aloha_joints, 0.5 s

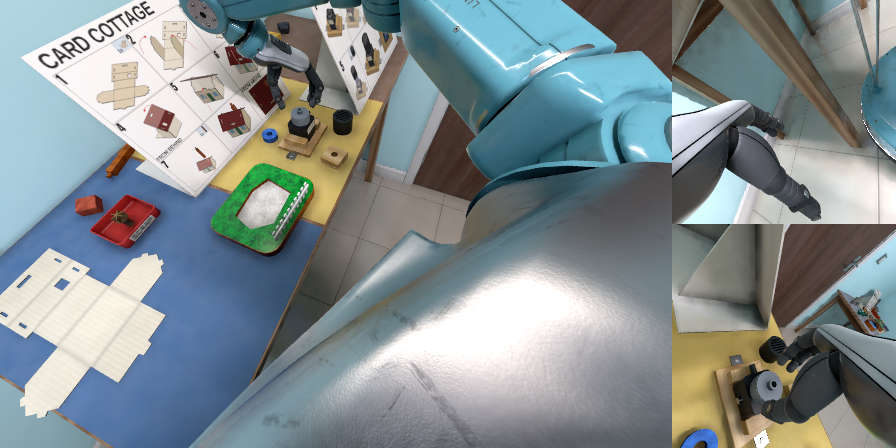R joints 114 26 -117 62 92 -108 151, 587 -326 887, 0 0 -100, -50 -86 0, 52, tips 12 13 124, 23 79 125, 4 81 125. L joints -38 56 -35 95 -96 -25 133, 108 347 508, 0 0 -100, -94 34 0, 96, tips 15 12 123, 21 -106 124, 4 -106 125. Torso joints 203. Base. Camera 160 -44 1236, 34 -32 -89, -69 -72 0
[-0.660, 0.978, -0.606, 1.660, -1.681, -0.434, 2.327, 1.00, 0.015, 0.012, 0.123, 0.021, -0.106, 0.124, 0.004, -0.106, 0.125, 1.991, 0.448, -2.043, 1.086, 1.611, -1.891, 2.641, 0.54, 0.012, 0.013, 0.124, 0.023, 0.079, 0.125, 0.004, 0.081, 0.125, 0.203, 0.000, 0.000, 0.000]

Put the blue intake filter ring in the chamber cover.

[-0.661, 0.978, -0.605, 1.661, -1.680, -0.434, 2.326, 1.00, 0.015, 0.012, 0.123, 0.021, -0.106, 0.124, 0.004, -0.106, 0.125, 1.971, 0.384, -2.054, 1.204, 1.345, -1.620, 2.197, 0.56, 0.015, 0.012, 0.124, 0.021, 0.081, 0.125, 0.004, 0.081, 0.125, 0.202, 0.000, 0.000, 0.000]
